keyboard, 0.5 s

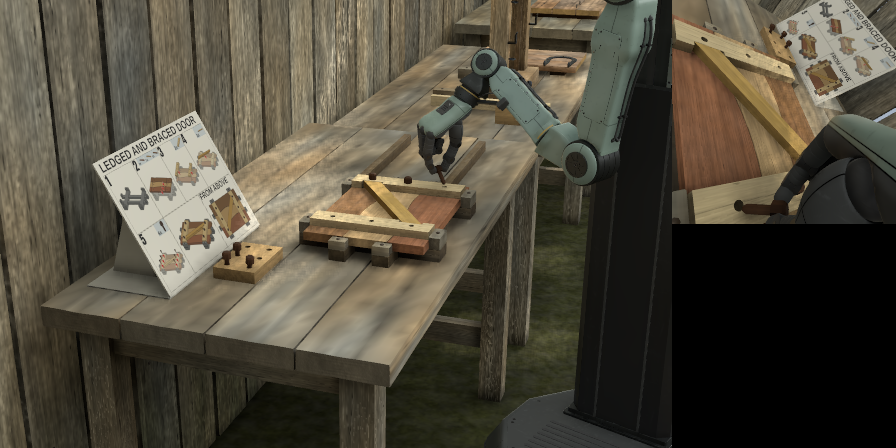R 235 762 2354, -4 99 12, -93 1 -37, 1, tips 19 43 148, 21 73 149, 8 53 83, -13 49 74. Base. Camera 870, 0 36 93, 100 1 0

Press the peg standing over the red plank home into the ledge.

> d5 r9 s7 i11 e14 x1 thumb 1 0 0 middle 0 0 -4 ring 0 1 -4
